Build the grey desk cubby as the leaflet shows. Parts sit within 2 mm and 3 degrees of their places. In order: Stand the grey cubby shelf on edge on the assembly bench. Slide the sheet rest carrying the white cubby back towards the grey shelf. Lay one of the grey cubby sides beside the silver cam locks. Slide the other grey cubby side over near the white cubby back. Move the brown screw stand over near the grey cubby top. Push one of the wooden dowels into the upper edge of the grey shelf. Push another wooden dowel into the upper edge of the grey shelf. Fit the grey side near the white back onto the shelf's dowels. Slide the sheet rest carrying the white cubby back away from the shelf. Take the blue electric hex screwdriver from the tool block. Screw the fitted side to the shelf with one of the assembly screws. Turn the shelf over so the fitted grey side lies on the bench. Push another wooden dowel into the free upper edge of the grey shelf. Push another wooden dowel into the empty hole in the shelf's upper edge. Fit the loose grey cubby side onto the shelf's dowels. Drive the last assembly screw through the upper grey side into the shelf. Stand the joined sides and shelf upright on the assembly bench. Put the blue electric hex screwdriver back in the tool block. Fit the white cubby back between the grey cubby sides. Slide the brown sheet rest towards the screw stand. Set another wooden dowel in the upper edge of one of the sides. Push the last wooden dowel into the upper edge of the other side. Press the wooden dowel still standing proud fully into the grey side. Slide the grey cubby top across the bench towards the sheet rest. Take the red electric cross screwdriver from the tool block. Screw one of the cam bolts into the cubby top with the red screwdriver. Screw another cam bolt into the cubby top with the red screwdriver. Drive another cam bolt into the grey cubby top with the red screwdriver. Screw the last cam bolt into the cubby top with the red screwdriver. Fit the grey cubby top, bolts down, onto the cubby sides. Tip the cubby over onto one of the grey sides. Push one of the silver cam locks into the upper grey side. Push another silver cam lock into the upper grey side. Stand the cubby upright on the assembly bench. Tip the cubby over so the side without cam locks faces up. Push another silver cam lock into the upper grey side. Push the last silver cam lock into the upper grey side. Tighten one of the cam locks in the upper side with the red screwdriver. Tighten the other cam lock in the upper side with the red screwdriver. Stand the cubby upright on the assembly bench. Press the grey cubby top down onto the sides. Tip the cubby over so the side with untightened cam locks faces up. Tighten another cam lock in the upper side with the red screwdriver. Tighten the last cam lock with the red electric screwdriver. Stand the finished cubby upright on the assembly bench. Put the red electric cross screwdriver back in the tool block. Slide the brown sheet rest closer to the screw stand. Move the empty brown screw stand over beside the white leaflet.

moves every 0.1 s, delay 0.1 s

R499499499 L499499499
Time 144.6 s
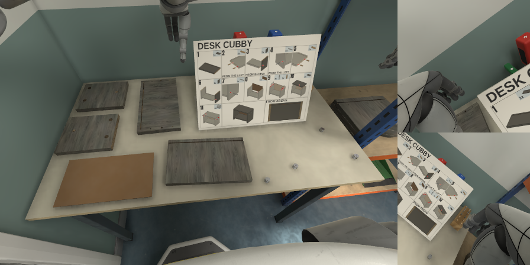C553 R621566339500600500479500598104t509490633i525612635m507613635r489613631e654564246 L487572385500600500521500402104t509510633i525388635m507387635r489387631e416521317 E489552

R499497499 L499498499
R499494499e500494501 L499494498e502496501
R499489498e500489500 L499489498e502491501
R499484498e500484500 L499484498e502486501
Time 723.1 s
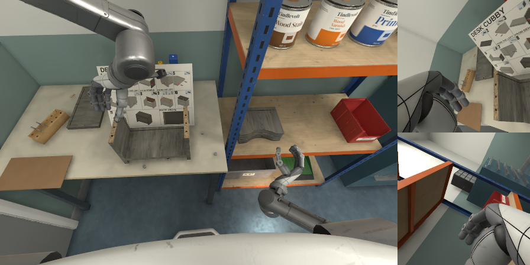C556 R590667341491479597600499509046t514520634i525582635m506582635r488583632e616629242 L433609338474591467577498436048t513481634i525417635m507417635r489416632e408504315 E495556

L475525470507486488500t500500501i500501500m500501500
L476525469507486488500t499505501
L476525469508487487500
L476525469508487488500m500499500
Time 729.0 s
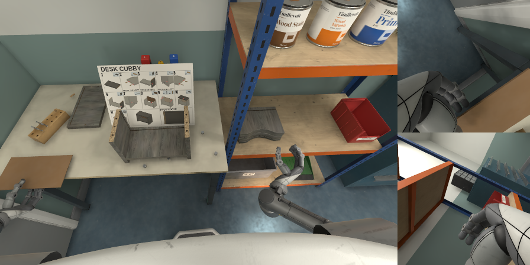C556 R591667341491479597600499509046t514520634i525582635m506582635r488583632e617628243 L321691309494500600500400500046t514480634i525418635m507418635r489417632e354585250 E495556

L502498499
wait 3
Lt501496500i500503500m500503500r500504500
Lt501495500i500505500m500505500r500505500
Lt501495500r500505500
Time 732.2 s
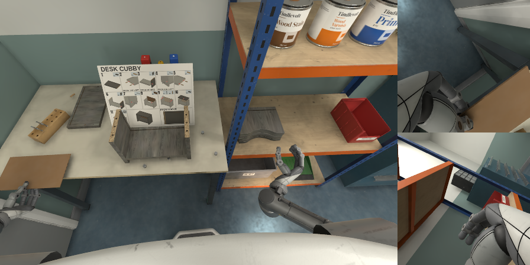C556 R591667341491479597600499509046t514520634i525582635m506582635r488583632e617628243 L322691309493500600500400500000t517456633i525444635m507444635r489444631e354585250 E495556

L501485499501500500500t508449463
L501479500t508449463
L501477500t508449463
L501483499501500500500t508449463
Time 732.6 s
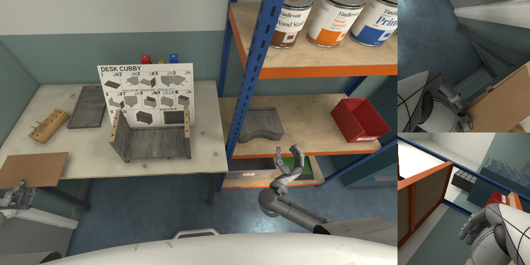C556 R591667341491479597600499509046t514520634i525582635m506582635r488583632e617628243 L322686309493500600500400500000t517456633i525444636m507445635r489445630e352580249 E495556

L501491499t508449463
Lt508449463
Lt508449463
L501498500501501500500t508449463
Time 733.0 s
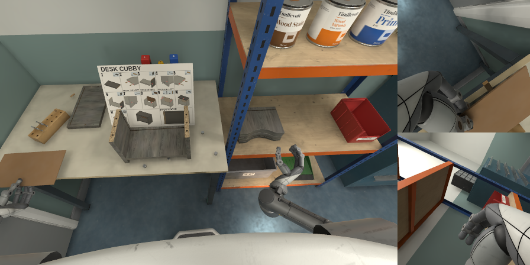C556 R591667341491479597600499509046t514520634i525582635m506582635r488583632e617628243 L322683309493499600500400499000t517456633i525444636m507445635r489445630e350576248 E495556

L501498499t508449463
Lt508449463
Lt507449463
L501491500t507449463
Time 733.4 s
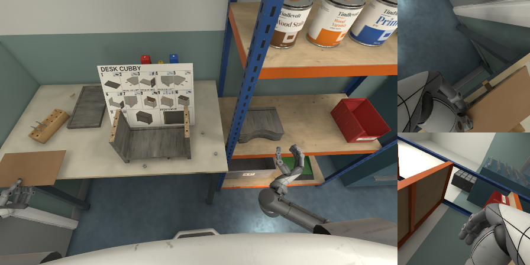C556 R591667341491479597600499509046t514520634i525582635m506582635r488583632e617628243 L322683309494499600500400499000t517456633i525444636m507445635r489445630e350576248 E495556

L502477500t507449463
L505463503501502503500t507449463
L510456508501505506500t507449463e492460495
L516456514501508510500t507449463e494462496
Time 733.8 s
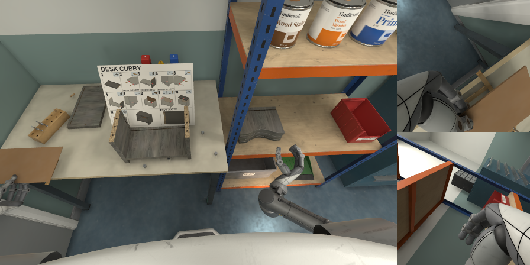C556 R591667341491479597600499509046t514520634i525582635m506582635r488583632e618628243 L323673310495498600503400498000t517456633i525444636m507445635r489445630e348568246 E495556

L520458518501510513500t507449463e496466498
L522461521502511514500t507449463e497471495
Re499499500 L523461521502512514500t507450463e498472494
L524461521502512515500t507450463
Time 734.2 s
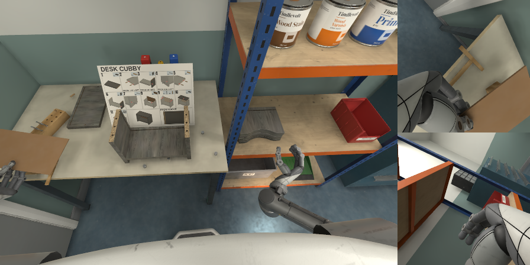C556 R591666341491479597600499509046t514520634i525582635m506582635r488583632e617628243 L331656318509498600520402496000t517456633i525444636m507445635r489445630e346553245 E495556

L523459521502512515500t507450463
L524462521502512514500t507450463
L523461521502512514500t507450464i492534478
L523461522501512515500t507450464m498517489
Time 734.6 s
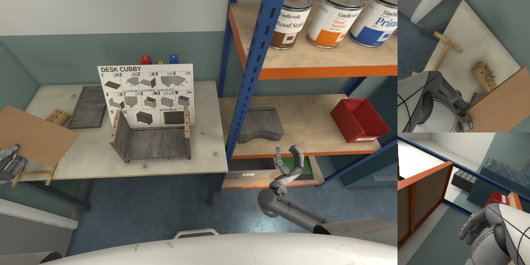C556 R591667341491479597600499509046t514520634i525582635m506582635r488583632e617629243 L341642327526500597539408490000t517456633i525444636m507445635r489445630e346543241 E495556

L523461522501512515500t507450464
L524460522502512514500t507450464
L524460521502512514500t507450464
L524460521502512515500t507450464
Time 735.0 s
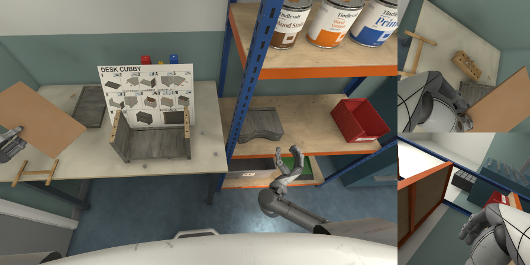C556 R591667341491479597600499509046t514520634i525582635m506582635r488583632e617629243 L351626336541507591555418481000t517457633i525444636m507445635r489445630e347535238 E495556

L524460522502512515500t506450464
L524461522502512514500t506450464
L524461522501512514500t506450464
L524461520501511515500t506450464
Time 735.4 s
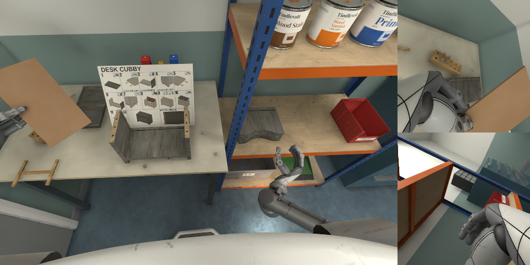C556 R591667341491479597600499509046t514520634i525582635m506582635r488583632e617629243 L361611346554515583566432470000t517457633i525444636m507445634r489445630e348529235 E495556

L523462519501511515500t506450464
L521465517501510515500t506450464
L520466516501510515500t506450464
L519468514500509516500t506450464
